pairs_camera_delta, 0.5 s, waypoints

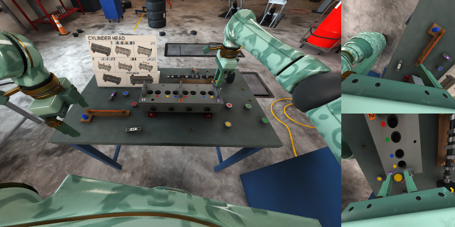R 221 -153 536, -1 61 79, 2 -79 61, 32. L -304 14 380, 0 59 81, -20 -79 58, 110. Base. Camera 530, 0 -59 -80

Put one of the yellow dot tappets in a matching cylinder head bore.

R: position x=-11 y=+24 z=+45 rotation rx=+0.5 ry=+0.0 rz=+0.0 grip=-10 | L: position x=+0 y=+0 z=+0 rotation rx=+0.0 ry=+0.1 rz=+0.0 | base forward=+0 left=+0 turn_left=+0.0
